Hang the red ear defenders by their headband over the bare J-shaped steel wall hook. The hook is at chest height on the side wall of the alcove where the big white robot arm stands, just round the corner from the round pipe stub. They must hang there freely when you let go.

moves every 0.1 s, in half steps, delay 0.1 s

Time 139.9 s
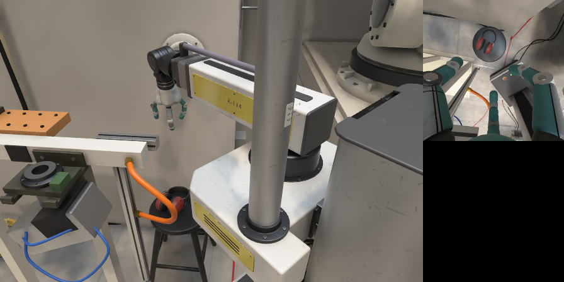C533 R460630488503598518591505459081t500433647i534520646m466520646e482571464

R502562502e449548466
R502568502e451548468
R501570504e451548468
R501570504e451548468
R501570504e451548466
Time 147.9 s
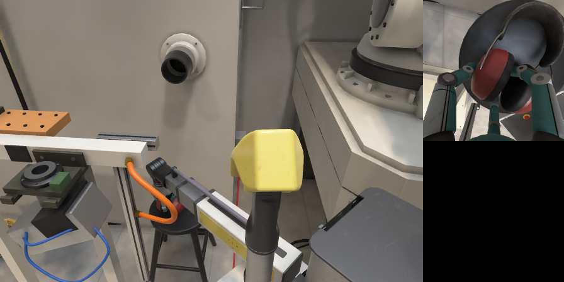C533 R440748502502598519592506460061t500457652i530520647m470520647e461689477

Rt500520498i494490499m506489498
Ri494488498m507486497
Ri494485496m507484495
hold
hold
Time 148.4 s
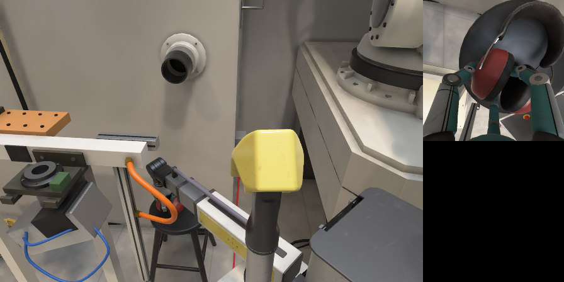C533 R440748502502598519592506461059t500457654i529518647m470518647e461689477

hold
R502506502
R502498502e468492478
R502484502e468478478
R502468502e468462478
R500454500e466454475
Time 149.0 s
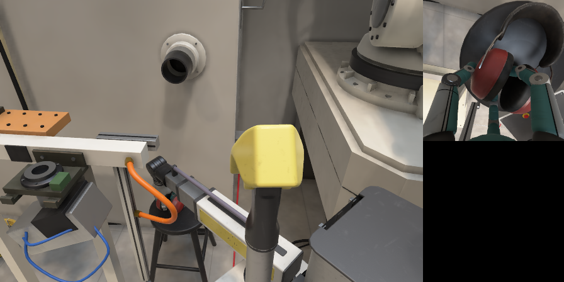C533 R440746503502598518592506460059t500457654i529518647m470518647e461687478

R500442500e467452471
R500442502e467452471
R502444502e466452473
R502444502e466452475
R502444500e466452473
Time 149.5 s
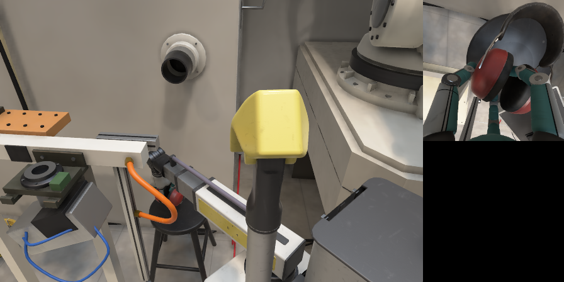C533 R440733503502598519592506460059t500457654i529518647m470518647e461675477

R502444502e464452473
R502444502e464452473
R502444502e464452473
R500448500e464452475
R500460500e464454477
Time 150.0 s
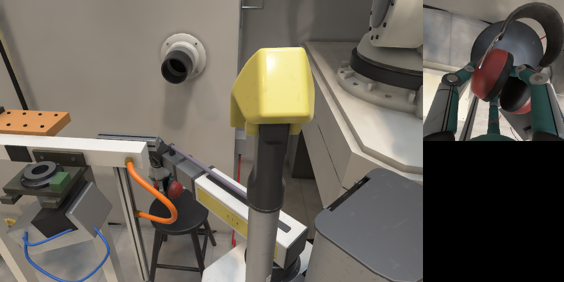C533 R440721503502598519592506460059t500457654i529518647m470518647e461662477

R502476502e462472476
Re462490476
hold
hold
hold
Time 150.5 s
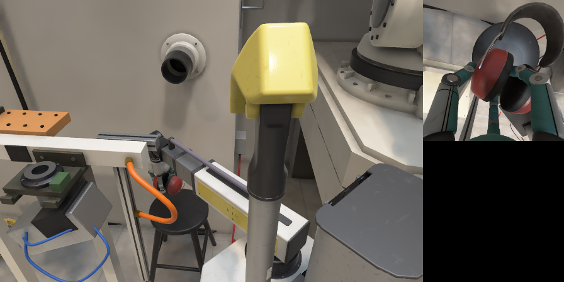C533 R440716502502598518592505460059t500457654i529518647m470518647e461656478

R504506503500498500500
R521508506497496506500
R543508510494492511500
R571508513493488517500
R589506513490484520500
R608504508489482524500
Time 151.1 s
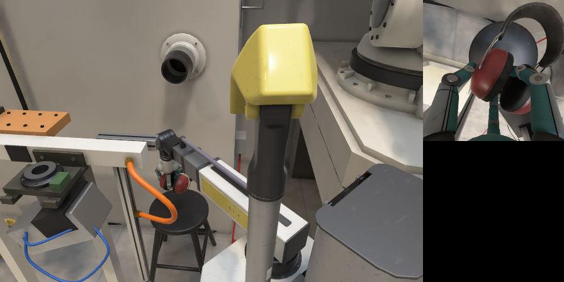C533 R449716504492599514593512466059t500457654i529518647m470518647e472656480

R615504504489482526500
R621502496490482529500
R622500492492482529500
R622496489496482530500
R620494490498482530500
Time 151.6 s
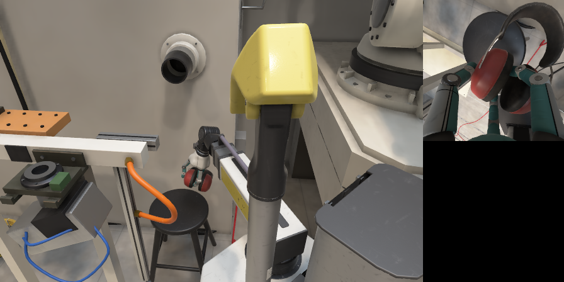C533 R478712503466594503592533479059t500457654i529518647m470518647e509656482

R617492494502482531500
R614492499506484532500
R603496505511486529500
R588500510512490523500
R565508512511494516500
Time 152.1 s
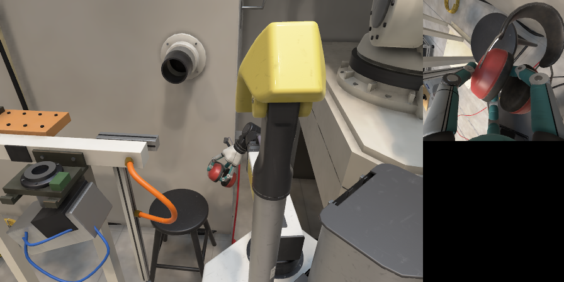C533 R506702502442581501581558494059t500457654i529518647m470518647e543656481

R543514510510496510500
R515524505507498505500
hold
hold
R482530501
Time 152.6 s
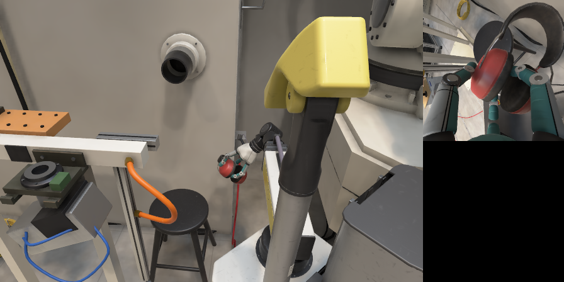C533 R515700503435576505576565500059t500457654i529518647m470518647e552656480

hold
R504524503
R504518501
R502508502e515482472
R498500502e515472472
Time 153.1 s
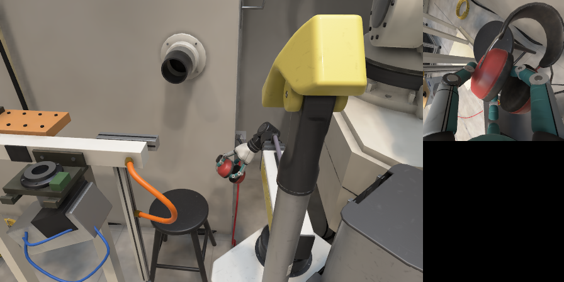C533 R514699503436576505577564500059t500457654i529518647m470518647e550656480

R498490502e517464473
R500482502e519458473
R500472502e521452474
R502464502e526452472
R502466502e526452472
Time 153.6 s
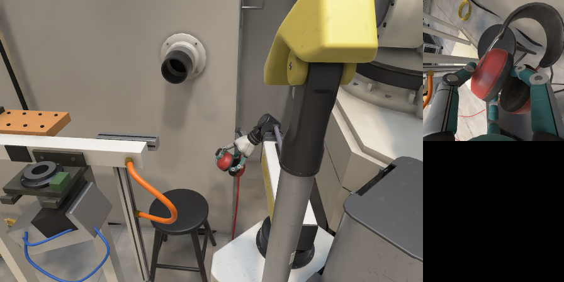C533 R514688503435576505576565500059t500457654i529518647m470518647e550646480

R502468502e522452472
R500472502e520452471
R500470502e520452471
R500470502e520452471
R500470502e520452471
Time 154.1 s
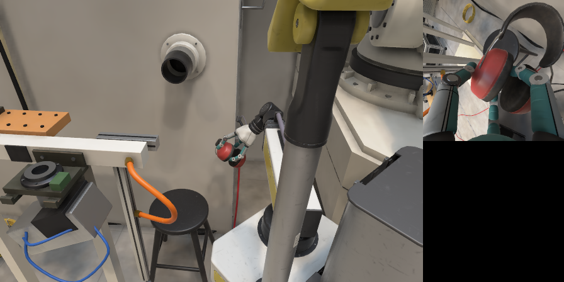C533 R514675503434575505575566500059t500457654i529518647m470518647e550634480

R500472502e520452469
R500472502e520452469
R502472502e522452470
R502472502e522452470
R500472502e522452470
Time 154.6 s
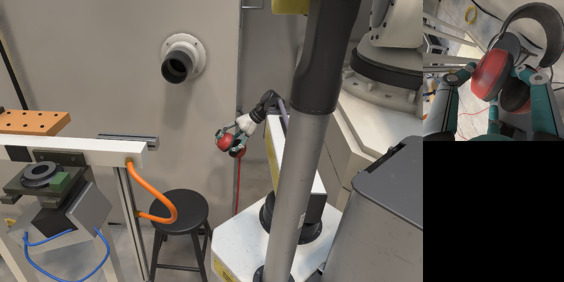C533 R514663503434575505575566500059t500457654i529518647m470518647e550621480

R500470502e522452468
R500470502e522452468
R502470502e522452468
R500472502e522452468
R500472502e522452468
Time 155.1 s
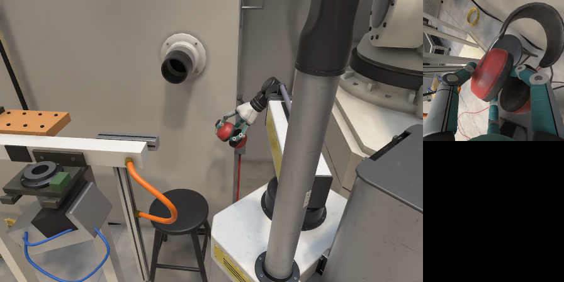C533 R514650503434575505575566500059t500457654i529518647m470518647e550609480

R500470502e523452466
R500470502e525452466
R502472502e523452466
R500476502e521452465
R500484502e518452467
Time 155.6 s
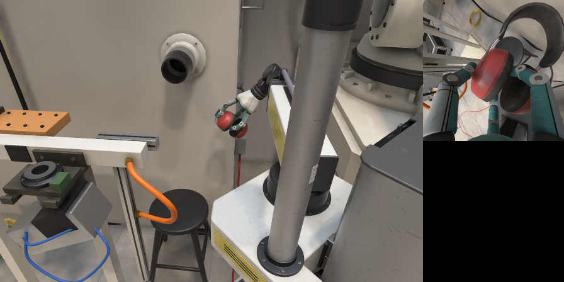C533 R514638503435575505576566500059t500457654i529518647m470518647e550596480

R500496502e519464465
R502508502e521480465
Re523496466
R500526502
hold
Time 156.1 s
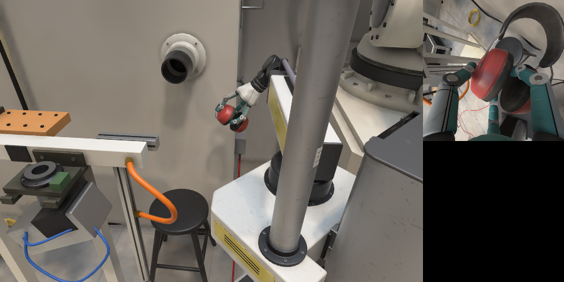C533 R514632503436577505577564500059t500457654i529518647m470518647e549589481

hold
R504526503
R521524498498500502500
R544520492497498506500
R568512486500496510500
R583504483503496515500
